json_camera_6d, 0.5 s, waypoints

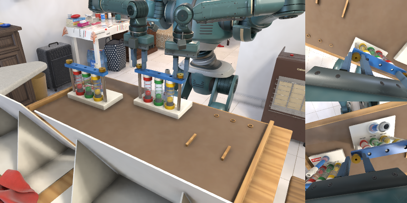R -53 -146 972, 0 88 48, 85 26 -47, 35. L 101 -99 883, 0 88 48, -93 -18 32, 25. Base. Camera 526, 0 -88 -48
{"right": {"position": [-0.053, -0.146, 0.972], "rotation": [0.534, -0.404, 0.742, 0.845, 0.257, -0.468], "gripper": 0.035}, "left": {"position": [0.101, -0.099, 0.883], "rotation": [-0.362, 0.450, -0.817, -0.932, -0.176, 0.316], "gripper": 0.025}, "base": [0.000, 0.000, 0.000]}

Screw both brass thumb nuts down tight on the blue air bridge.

{"right": {"position": [-0.053, -0.147, 0.972], "rotation": [0.533, -0.404, 0.743, 0.846, 0.257, -0.467], "gripper": 0.000}, "left": {"position": [0.102, -0.099, 0.883], "rotation": [-0.364, 0.449, -0.816, -0.931, -0.175, 0.319], "gripper": 0.000}, "base": [0.000, 0.000, 0.000]}
